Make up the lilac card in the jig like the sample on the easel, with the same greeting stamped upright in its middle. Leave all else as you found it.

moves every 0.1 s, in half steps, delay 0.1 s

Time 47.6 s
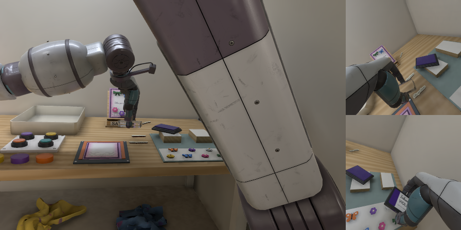C511 R539540452500600500546500589060t521517653i529597655m506597655e543541329 L468550468501600500500500400016t521467653i524417655m509444579e358524412

hold
hold
hold
hold
L518514498
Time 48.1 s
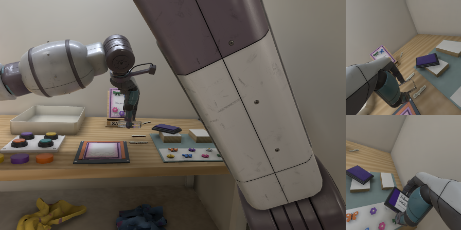C511 R539540452500600500546500589060t521517653i529597655m506597655e543541329 L468551468500600500500500400016t522467653i524417655m509444579e359524412

L536530493
L543546491
L540550492
L524546496e514510491
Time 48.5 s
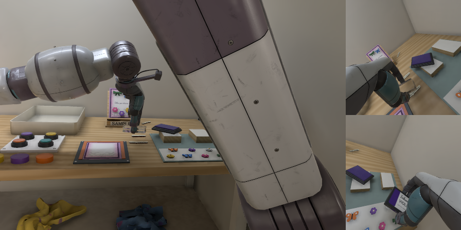C511 R539540451500600500546500589060t521517653i529597655m506597655e543541329 L473556467500600500500500400016t523467653i524417655m509444579e363526411

L508536497
L498526501
L497522499
L500514500
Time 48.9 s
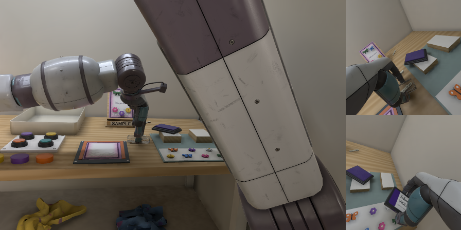C511 R539540452500600500546500589060t521517653i529597655m506597655e543541329 L476563466500600500500500400016t523467653i524418655m509444579e365528409

hold
hold
hold
hold
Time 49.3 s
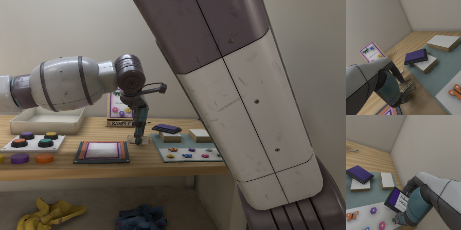C511 R539540451500600500546500589060t521517653i529597655m506597655e543541329 L476563466500600501500501400016t522467653i524418655m509444579e365528409

L498490501
L501462502
L510434509500502500500e511476526
L524418519500504500500e526464535
